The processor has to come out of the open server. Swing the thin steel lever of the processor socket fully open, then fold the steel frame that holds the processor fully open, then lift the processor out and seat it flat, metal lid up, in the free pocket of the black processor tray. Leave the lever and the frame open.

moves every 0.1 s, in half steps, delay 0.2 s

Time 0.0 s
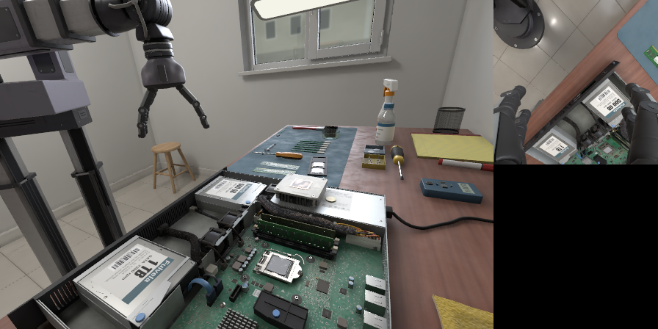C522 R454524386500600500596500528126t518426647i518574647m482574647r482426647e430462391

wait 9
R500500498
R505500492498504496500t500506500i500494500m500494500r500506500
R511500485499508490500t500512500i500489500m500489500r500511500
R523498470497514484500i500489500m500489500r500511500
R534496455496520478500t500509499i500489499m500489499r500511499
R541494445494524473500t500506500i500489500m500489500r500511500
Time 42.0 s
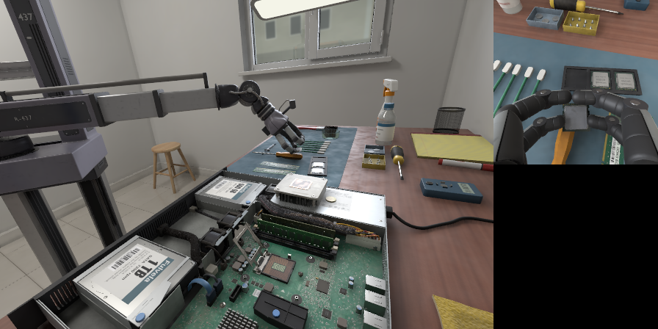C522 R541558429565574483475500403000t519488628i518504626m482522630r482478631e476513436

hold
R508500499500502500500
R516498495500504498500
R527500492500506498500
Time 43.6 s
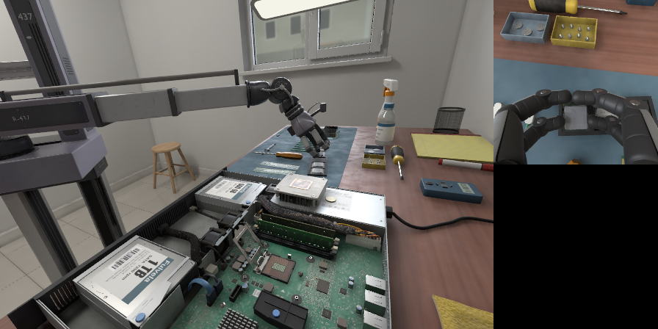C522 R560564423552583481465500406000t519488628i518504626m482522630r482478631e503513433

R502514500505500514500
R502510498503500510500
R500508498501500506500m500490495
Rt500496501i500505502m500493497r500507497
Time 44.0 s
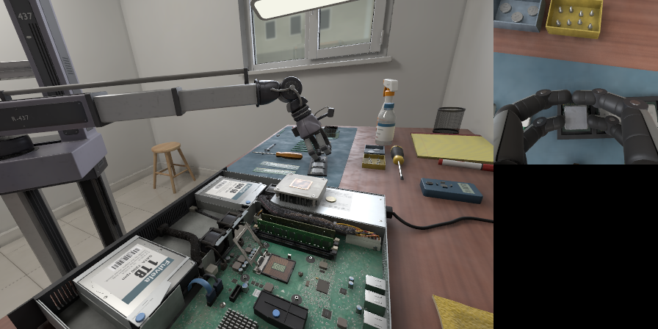C522 R560567423543589484465500406000t519488628i518504626m482522630r482478631e509512431

Rt500490503i500515504m500500499r500500499
Rt500485504i500522504m500505500r500495500
Ri500519503m500506501r500494501
R500500500500500500500m500506501r500494501
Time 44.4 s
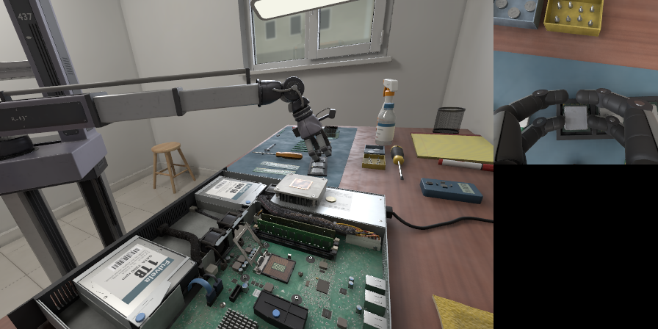C522 R560568423542589484465500406020t519480630i518515630m482522630r482478629e510513431

Rt500498500m500506502r500494502
Rm500506502r500494502
Rt500500499
hold
Rm500505503r500495503
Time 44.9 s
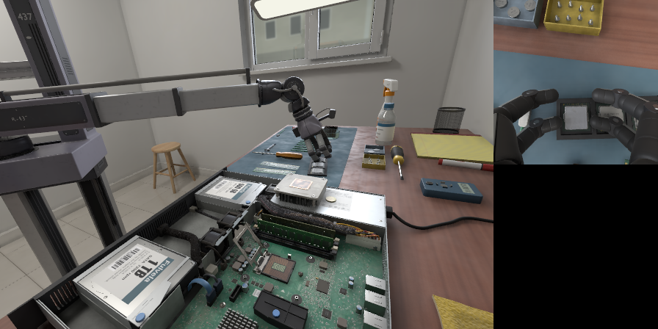C522 R560567423542589484465500406038t519473631i518527631m482526629r482474629e510513431

hold
Rm500505503
Rr500495503
hold
Rr500495504
R500490498e498490500
R500474498m500505504e498474500
R502456500e496460500
R500442500m500498499r500502499e494454501
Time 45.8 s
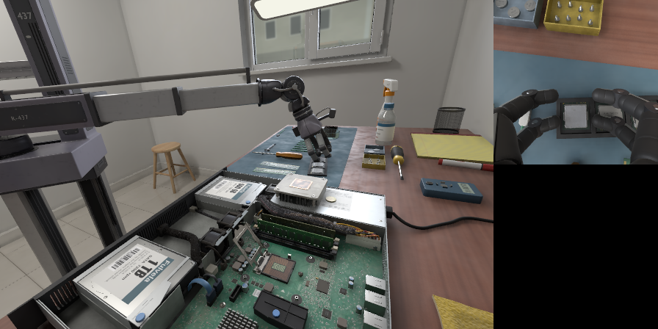C522 R560566423542590484465500406038t519473631i518527631m482531632r482470633e510510431

R500438500m500496498r500504498e492450503
R500440500e492452501
R500448500e500454500
R500462500r500501499e506458497
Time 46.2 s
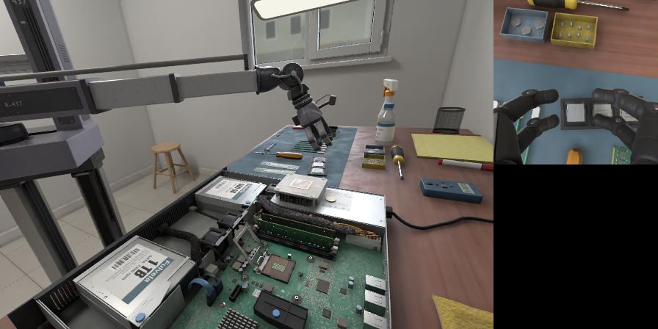C522 R560555423544589484465500406038t519473631i518527631m482528631r482472632e509500431

hold
R500496500
hold
hold
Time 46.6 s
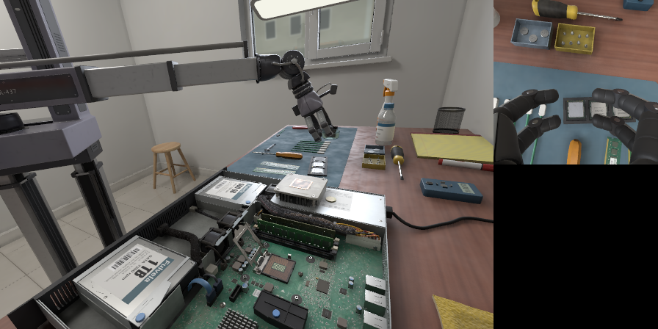C522 R560550423542589484465500406038t519473631i518527631m482528631r482473631e510495431

hold
hold
hold
hold
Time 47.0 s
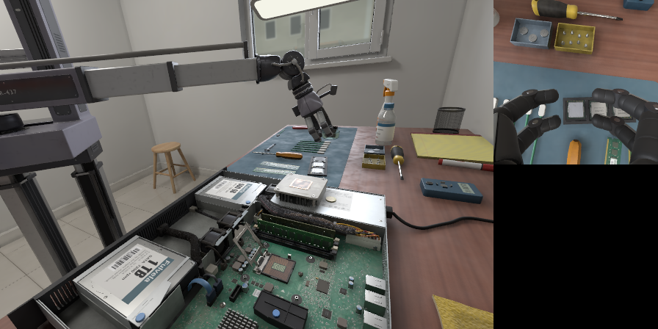C522 R560550423542589484465500406038t519473631i518527631m482528631r482473631e509495431

hold
hold
hold
hold
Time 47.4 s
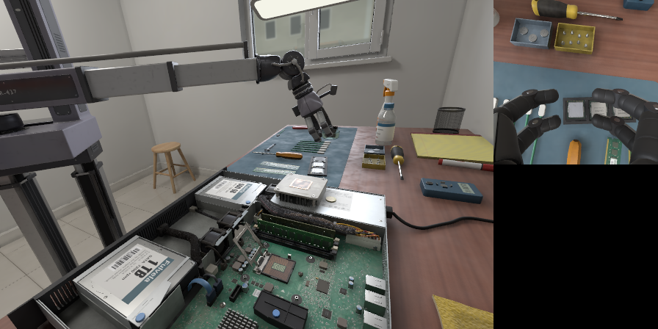C522 R560550423542589484465500406038t519473631i518527631m482528631r482473631e509495431

done
